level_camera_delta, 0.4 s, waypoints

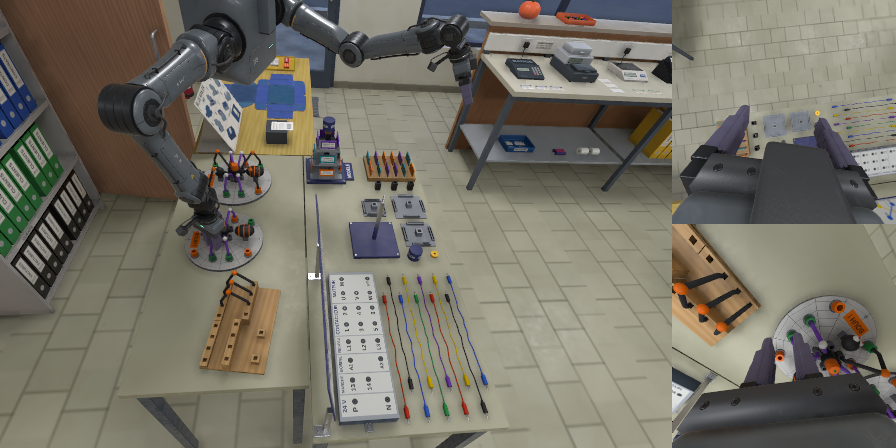R -332 961 777, 0 100 0, -86 0 50, 28. L 491 543 1147, 50 87 -6, -21 5 -98, 94. Base. Camera 1133, 6 73 68, 100 -8 0

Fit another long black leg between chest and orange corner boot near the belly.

R529503438500551500500 L500500500501500501500 B500500500
